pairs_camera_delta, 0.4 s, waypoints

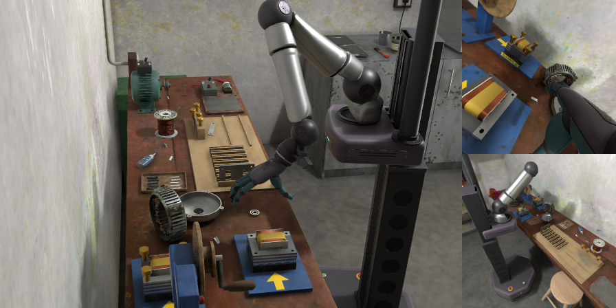R 90 140 1610, -3 89 46, -98 7 -20, 96, tips 15 -36 107, 21 129 107, 4 130 108, -12 131 105, -30 123 86. Base. Camera 994, 2 -89 -46

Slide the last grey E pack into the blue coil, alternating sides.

position x=-33 y=-75 z=+142 rotation rx=+3.0 ry=-8.2 rz=-10.2 thumb thumb_x=+0 thumb_y=+0 thumb_z=+0 index index_x=+0 index_y=+0 index_z=+1 middle middle_x=+0 middle_y=+0 middle_z=+0 ring ring_x=+0 ring_y=-1 ring_z=+0 little little_x=+0 little_y=+2 little_z=-2 | base forward=+0 left=+0 turn_left=+0.0
